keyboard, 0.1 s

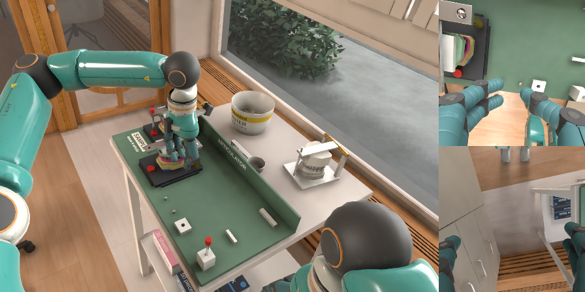R 145 472 161, 0 100 0, -41 0 91, 126, tips 0 -75 146, 12 74 147, -12 74 147. L -50 531 566, 0 100 0, 62 0 -78, 20, tips 0 19 146, 12 -18 147, -12 -18 147. Camera 1553, 5 65 76, 100 -7 0

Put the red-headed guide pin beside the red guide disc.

L> d8 s21 q9
